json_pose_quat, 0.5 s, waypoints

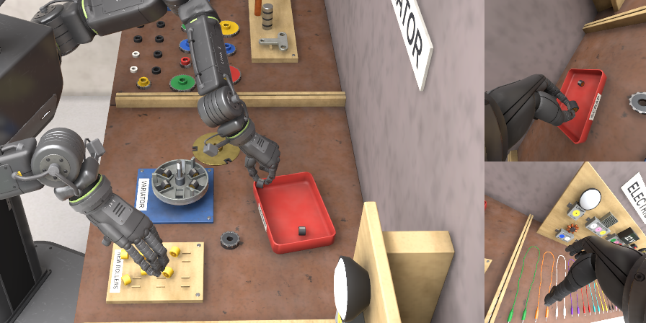R 561 -307 342, 0 0 -100, 100 0 0, 81, tips 13 -10 103, 18 89 104, 3 90 105, -11 90 102, -24 88 86. L 612 124 116, -2 9 -100, -100 -6 1, 4, tips 13 -27 104, 13 -50 106, 6 -38 52, -9 -35 48, -18 -34 43. Base. Camera 979 -905 1235, -27 66 -70, 92 39 1
{"right": {"position": [0.561, -0.307, 0.342], "rotation": [0.001, -0.707, -0.707, 0.001], "gripper": 0.081, "thumb": [0.013, -0.010, 0.103], "index": [0.018, 0.089, 0.104], "middle": [0.003, 0.090, 0.105], "ring": [-0.011, 0.090, 0.102], "little": [-0.024, 0.088, 0.086]}, "left": {"position": [0.612, 0.124, 0.116], "rotation": [0.027, -0.727, 0.685, 0.039], "gripper": 0.004, "thumb": [0.013, -0.027, 0.104], "index": [0.013, -0.050, 0.106], "middle": [0.006, -0.038, 0.052], "ring": [-0.009, -0.035, 0.048], "little": [-0.018, -0.034, 0.043]}, "base": [0.000, 0.000, 0.000]}

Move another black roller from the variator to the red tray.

{"left": {"position": [0.690, 0.147, 0.043], "rotation": [0.000, -0.671, 0.742, 0.000], "gripper": 0.000, "thumb": [0.014, -0.038, 0.101], "index": [0.015, -0.037, 0.101], "middle": [0.006, -0.037, 0.053], "ring": [-0.008, -0.035, 0.048], "little": [-0.017, -0.034, 0.044]}}
